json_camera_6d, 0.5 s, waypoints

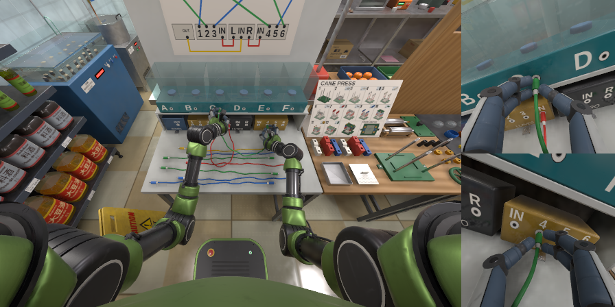R 209 -137 863, -1 -70 71, 90 -31 -30, 11, tips 0 -14 146, 12 16 146, -12 12 145. L -54 -202 772, 0 -69 72, 91 30 29, 9, tips 0 9 143, 12 -17 147, -12 -16 146. Base. Head 0 55. Camera 1503, 0 -57 -82
{"right": {"position": [0.209, -0.137, 0.863], "rotation": [-0.426, -0.642, -0.638, 0.905, -0.306, -0.296], "gripper": 0.011, "thumb": [0.000, -0.014, 0.146], "index": [0.012, 0.016, 0.146], "middle": [-0.012, 0.012, 0.145]}, "left": {"position": [-0.054, -0.202, 0.772], "rotation": [0.423, -0.657, -0.624, 0.906, 0.305, 0.294], "gripper": 0.009, "thumb": [0.000, 0.009, 0.143], "index": [0.012, -0.017, 0.147], "middle": [-0.012, -0.016, 0.146]}, "base": [0.000, 0.000, 0.000], "head": [-0.002, 0.958]}

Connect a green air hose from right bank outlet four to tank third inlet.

{"right": {"position": [0.209, -0.134, 0.864], "rotation": [-0.426, -0.621, -0.658, 0.905, -0.291, -0.311], "gripper": 0.010, "thumb": [0.000, -0.013, 0.145], "index": [0.012, 0.016, 0.146], "middle": [-0.012, 0.012, 0.144]}, "left": {"position": [-0.057, -0.199, 0.771], "rotation": [0.425, -0.620, -0.660, 0.905, 0.293, 0.308], "gripper": 0.007, "thumb": [0.000, 0.008, 0.144], "index": [0.012, -0.017, 0.147], "middle": [-0.012, -0.015, 0.146]}, "base": [0.000, 0.000, 0.000], "head": [-0.002, 0.958]}
